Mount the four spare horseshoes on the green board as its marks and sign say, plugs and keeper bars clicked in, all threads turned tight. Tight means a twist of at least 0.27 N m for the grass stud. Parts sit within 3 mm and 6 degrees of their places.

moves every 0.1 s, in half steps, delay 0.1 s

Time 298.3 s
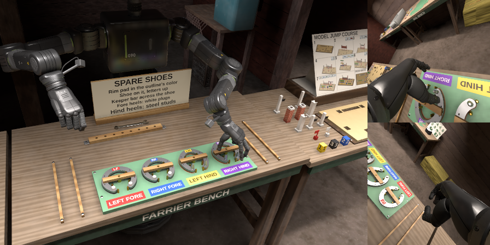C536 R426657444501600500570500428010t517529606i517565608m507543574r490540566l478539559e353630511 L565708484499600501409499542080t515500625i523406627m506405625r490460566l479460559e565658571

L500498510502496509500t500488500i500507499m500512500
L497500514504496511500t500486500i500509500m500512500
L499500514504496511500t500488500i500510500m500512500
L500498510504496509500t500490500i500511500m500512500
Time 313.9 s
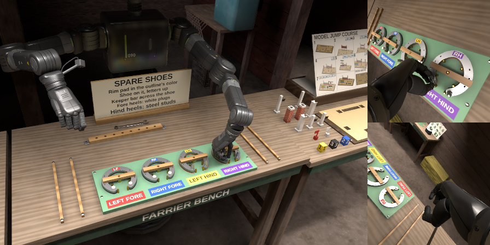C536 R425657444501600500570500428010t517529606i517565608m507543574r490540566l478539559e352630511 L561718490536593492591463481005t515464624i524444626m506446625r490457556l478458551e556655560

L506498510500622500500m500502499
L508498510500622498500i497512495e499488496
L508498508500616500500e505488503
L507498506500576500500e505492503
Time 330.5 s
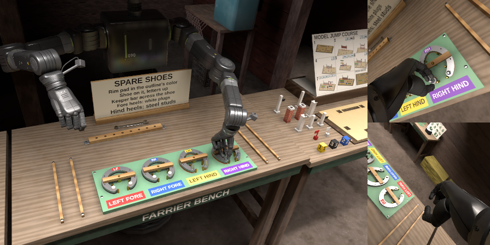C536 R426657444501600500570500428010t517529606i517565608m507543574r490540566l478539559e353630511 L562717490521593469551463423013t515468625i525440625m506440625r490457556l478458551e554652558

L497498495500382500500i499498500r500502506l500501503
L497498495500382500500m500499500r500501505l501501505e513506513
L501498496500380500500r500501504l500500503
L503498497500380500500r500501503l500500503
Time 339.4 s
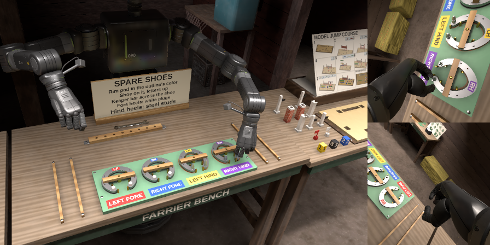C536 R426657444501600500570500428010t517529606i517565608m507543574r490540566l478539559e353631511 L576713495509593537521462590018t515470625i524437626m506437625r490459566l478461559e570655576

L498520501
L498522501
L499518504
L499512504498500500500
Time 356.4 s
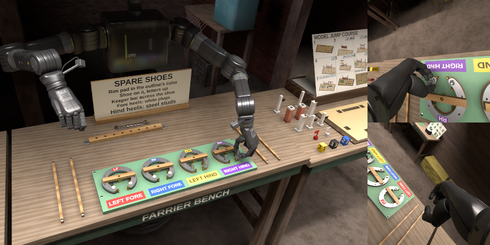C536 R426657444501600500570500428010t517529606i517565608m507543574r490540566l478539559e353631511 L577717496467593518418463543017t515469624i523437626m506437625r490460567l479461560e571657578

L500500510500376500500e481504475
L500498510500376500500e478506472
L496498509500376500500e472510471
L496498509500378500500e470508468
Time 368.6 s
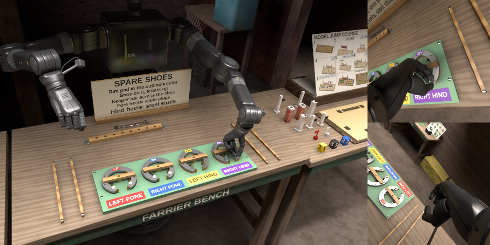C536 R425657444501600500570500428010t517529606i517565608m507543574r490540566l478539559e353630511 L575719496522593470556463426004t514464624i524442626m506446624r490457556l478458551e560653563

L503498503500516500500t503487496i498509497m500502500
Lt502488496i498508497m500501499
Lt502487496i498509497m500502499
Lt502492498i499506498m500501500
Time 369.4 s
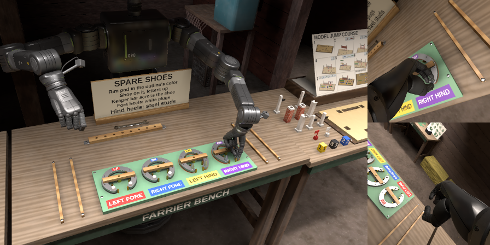C536 R426657444501600500570500428010t517529606i517565608m507543574r490540566l478539559e353631511 L576719496518593467547462420007t514465624i524441626m506445624r490457556l478458551e560652563

L498488500500438500500t500502500i500498500m500497500
L497492497500400500500t500504500i499496500m500494500r500501501l500501501
L497498495500378502500t501503500m500493501r500501502l500501504
L497498495500374500500r500502506l500501503
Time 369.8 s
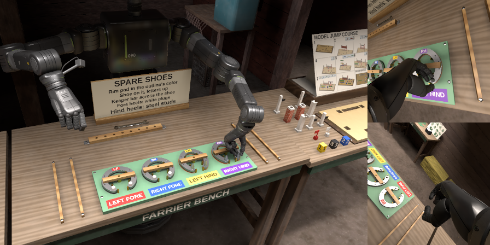C536 R426657444501600500570500428010t517529606i517565608m507543574r490540566l478539559e353631511 L576717496532593480579463452014t514468624i524437626m506440624r490458557l478459552e560652563

L501498496500374500500t501501500r500501504l501501506e518506521
L501498494500374500500l501501504
L505498495500374502500i500501500r500500502l501501504
L505498497500374502500
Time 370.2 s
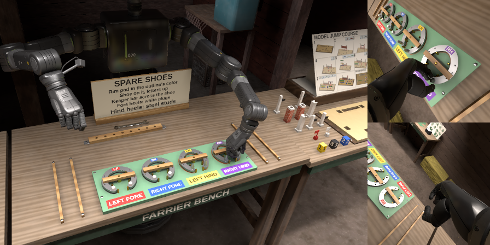C536 R426657444501600500570500428010t517529606i517565608m507543574r490540566l478539559e352630511 L576718495535593512588463530018t515469624i523436626m506437625r490459561l479461558e563654566

L507498497500374500500r500500502e530506538
L507498497500374500500r500500502
L508498500500374500500r500500502
L508496502500374500500r500500502
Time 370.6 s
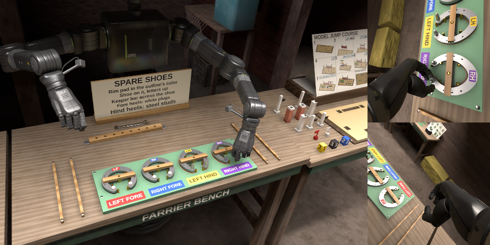C536 R426657444501600500570500428010t517529606i517565608m507543574r490540566l478539559e353631511 L576718495513593535534463586018t515469624i523437626m506437625r490459564l479461559e568655573

L507498504500374500500
L507498504500374502500e509498514
L507500506500372502500
L506498508500372500500
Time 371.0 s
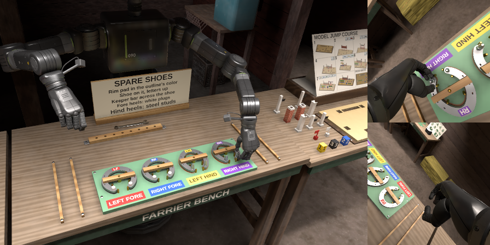C536 R426657444501600500570500428010t517529606i517565608m507543574r490540566l478539559e353631511 L577717496481593533456462582018t515469624i523437626m506437625r490459566l479461559e571656578

L504500509502372500500
L502498509500374500500
L500504510500374500500e484506480
L500510510500382500500
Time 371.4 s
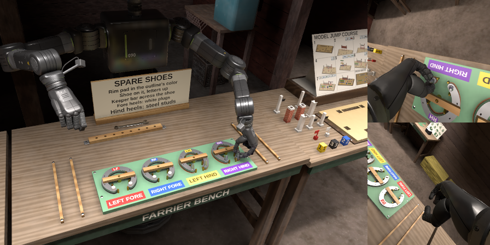C536 R426657444501600500570500428010t517529606i517565608m507543574r490540566l478539559e353630511 L577718496463593507409462519018t515469624i523437626m506437625r490459566l479461559e570658578

L500508508502420500500
hold
hold
hold
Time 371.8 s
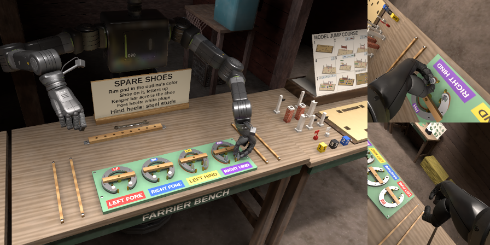C536 R426657444501600500570500428010t517529606i517565608m507543574r490540566l478539559e353630511 L577719496463593490411462476018t515469624i523437626m506437625r490459566l479461559e568659575

Lt500495500i500506500m500505500
L501496504
Lt500495500i500507499m500505500
L501496504500504500500t500499500i500502499m500505500
L500498502500506498500t500501500m500505500
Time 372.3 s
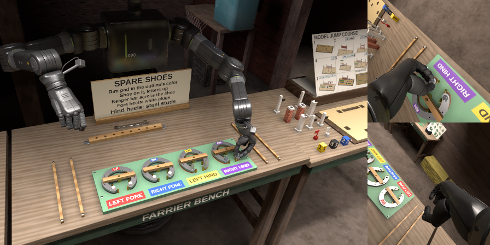C536 R426657444501600500570500428010t517529606i517565608m507543574r490540566l478539559e353630511 L577719497463592491411462477009t515466625i524442626m506442625r490459566l479461559e568659575

L500498502500510500500t500498499i500502499m500500499
L500498500498518500500t500492498i499505499m500501499
L500498500498530500500t501488496i499506498m500503498r500500497l500500497
L500498498500564500500i499506498m500504498l501500497
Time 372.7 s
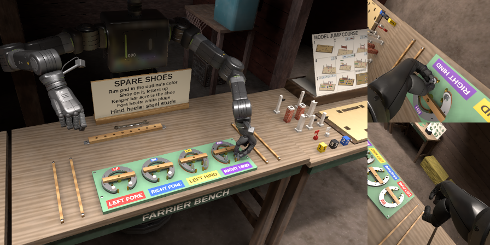C536 R426657444501600500570500428010t517529606i517565608m507543574r490540566l478539559e353630511 L577719496463593494408462486007t515465624i524443626m506443625r490459565l479461559e568659575

L501498496500598500500r500500497
L499498494500618500500r500500497l501499497e515488514
L497498495500620500500t501489497i498507498
L497498495500622500500t501488496m500504498r500500497l500500498
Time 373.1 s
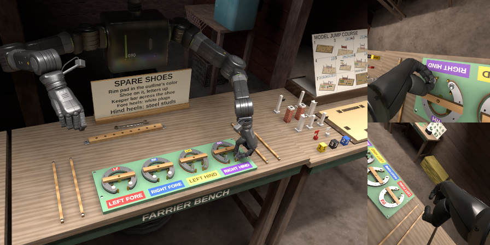C536 R426657444501600500570500428010t517529606i517565608m507543574r490540566l478539559e353630511 L577719496467593519419462545006t515464624i524443625m506444625r490459561l479460555e570658578

L495498497500622500500t501487496i498508497m500505498r500500497l500500498
L494498499498622500500i498509497l500500498
L492498500498624501500i498508497r500499498l500499498
L489498502500624502500t501488497i498507498m500503499
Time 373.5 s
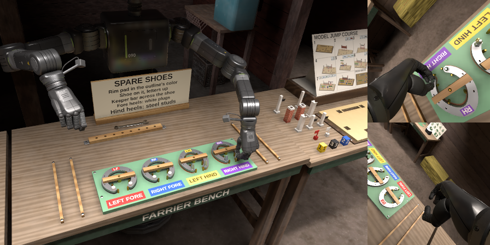C536 R426657444501600500570500428010t517529606i517565608m507543574r490540566l478539559e353631511 L577719496492593537480463591005t515464624i524443625m506445624r490459558l479460553e571657578

L491498504500622500500t501487495i498508497r499499499l500499499e482494471
L490498506500622500500t501486495m500504498r499499499l500499499e479490466
L492498506500622500500e475488465
L492498508500622500500t499491497i498508497m500501499r500499499l500499499
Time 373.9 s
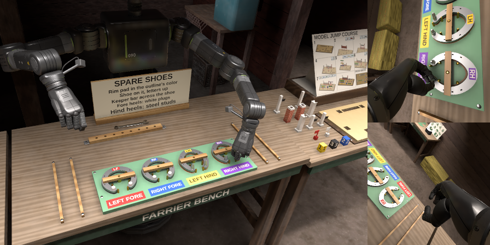C536 R426657444501600500570500428010t517529606i517565608m507543574r490540566l478539559e353630511 L576719495522593531554462575005t517464624i524442626m506445624r490458557l478459551e568656573

L493498513500624500500t497489497i498509497r500499499
L497500514500622500500t496488496i498511496m500499501
L499500512500616500500t497486495i498511496
L500500510500576500500t496487495
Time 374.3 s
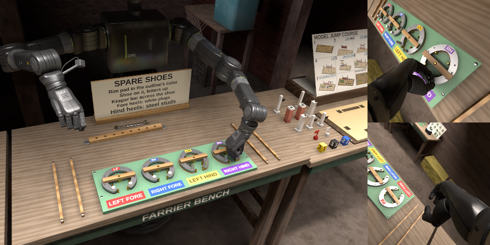C536 R426657444501600500570500428010t517529606i517565608m507543574r490540566l478539559e352631511 L576719496537593503592463510003t518464624i524442626m506448623r490457556l478458551e563654567

L503500507500532500500t496486495m500497502
L503502505m500496502
hold
hold
Lt498493498i499505498m500498501
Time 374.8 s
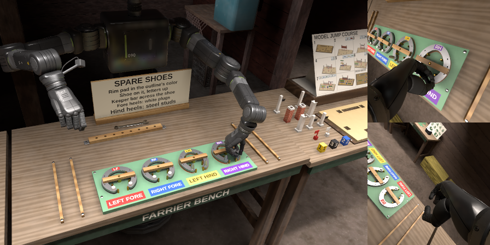C536 R426657444501600500570500428010t517529606i517565608m507543574r490540566l478539559e353631511 L575719496536593494592463488003t516463624i523442626m505449622r490457556l478458551e561654565

Lt501500500i500500501m500500501
Lt500501500i500499500m500499500
Lt500501500i500498500m500498500
Lt500502499i500498499m500496500
Lt500502500i500497500m500495501
Lt499504500i500496500m501489503r500501504l500502503
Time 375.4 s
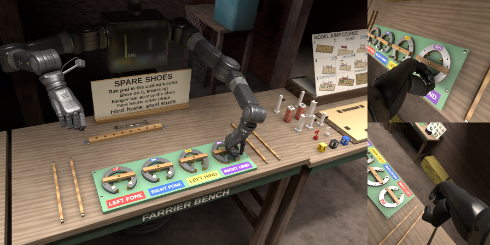C536 R426657444501600500570500428010t517529606i517565608m507543574r490540566l478539559e353631511 L576719496537593494592463488007t517466624i523440626m505449621r490457556l478458551e561654565

Li500497500m501487504
L501498504t499502500i500499500m501488504r500503504l501502506
Lt499501500m500496502r500501505l501500504
L500494502t499500500m500501500l501500502
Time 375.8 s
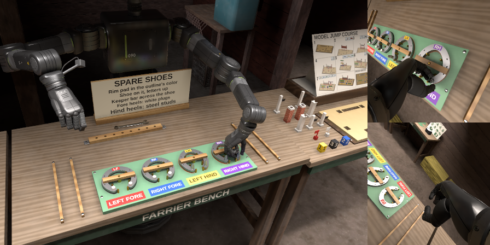C536 R426657444501600500570500428010t517529606i517565608m507543574r490540566l478539559e353631511 L576719496537593495592463488019t516469624i523436626m506434626r490460560l478460555e561654565

L500488502r500500504l500500502
L500482502
L501476504r500500502l500500502
L501474504
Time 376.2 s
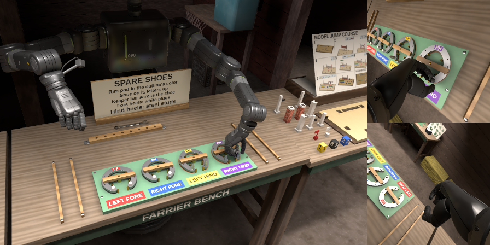C536 R426657444501600500570500428010t517529606i517565608m507543574r490540566l478539559e353631511 L576717496537593495592463488018t515470624i523437626m506437625r490460565l478460558e562653565

L501474502
L501470502l501501501
L500460502
L499462504
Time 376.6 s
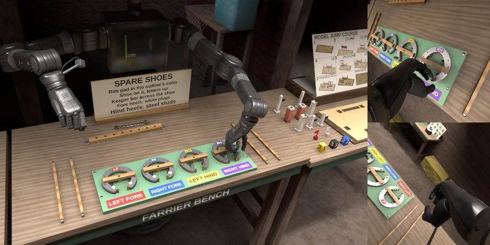C536 R426657444501600500570500428010t517529606i517565608m507543574r490540566l478539559e353631511 L576711496537593495592463488018t515470624i523437626m506437625r490460566l479461559e563652566

L501478504
L501492502
hold
L500498502
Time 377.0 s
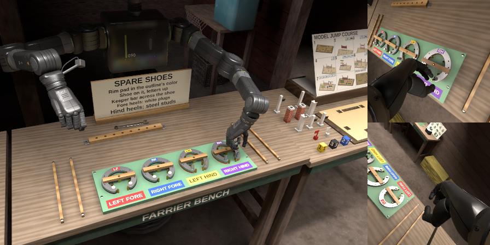C536 R426657444501600500570500428010t517529606i517565608m507543574r490540566l478539559e353631511 L576708496537593495592463488018t515470624i523437626m506437625r490460566l479461560e564650566

hold
hold
B500499500
B500492500
B500479500
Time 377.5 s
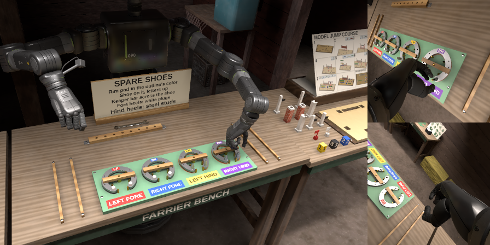C536 R426657444501600500570500428010t517529606i517565608m507543574r490540566l478539559e352631511 L576708496537593495592463488018t515470624i523437626m506437625r490460566l479461560e564650566

B501465500
B501456500
B501452500
B500457501
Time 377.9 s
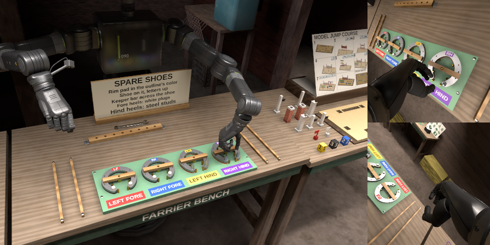C536 R415656439500600500570500429010t517529606i517565608m507543574r490540566l478539559e341631506 L565708491536593494592463488018t515470624i523437626m506437625r490460566l479461560e552650561

L505498505500500500500 B500467501
B500482500
hold
hold
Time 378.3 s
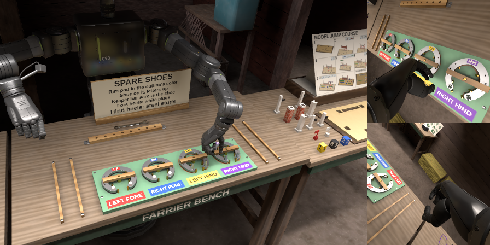C536 R399657432501600501570500428010t517529606i517565608m507543574r490540566l478539559e328630499 L549707484538593495592462488018t515470624i523437626m506437625r490460566l479461560e539650555

hold
hold
hold
hold
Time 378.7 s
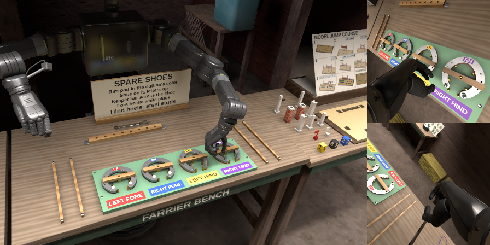C536 R403656434500600500570500429010t517529606i517565608m507543574r490540566l478539559e328630500 L552708485537593495592463488018t515470624i523437626m506437625r490460566l479461560e539650555

hold
hold
L505500505
hold
